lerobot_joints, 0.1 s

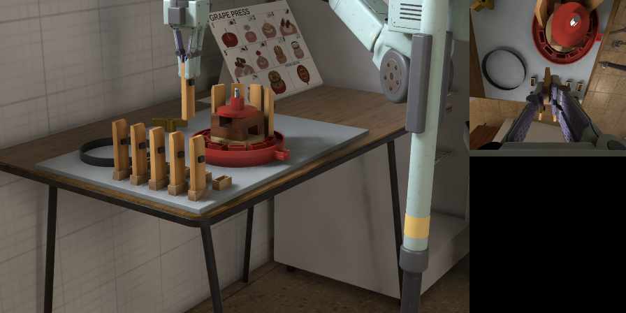R joints 22 116 -77 97 -63 98 152, 628 256 227, 1 0 -100, -95 -31 -1, 11. Torso joints 571. Camera -679 1269 554, 72 -63 -30, -66 -75 -1
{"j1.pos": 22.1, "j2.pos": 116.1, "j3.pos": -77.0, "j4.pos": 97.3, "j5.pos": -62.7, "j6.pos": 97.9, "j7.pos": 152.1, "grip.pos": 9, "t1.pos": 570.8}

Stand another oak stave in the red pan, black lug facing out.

{"j1.pos": 30.8, "j2.pos": 116.1, "j3.pos": -71.0, "j4.pos": 104.0, "j5.pos": -59.7, "j6.pos": 100.1, "j7.pos": 149.0, "grip.pos": 0, "t1.pos": 570.8}
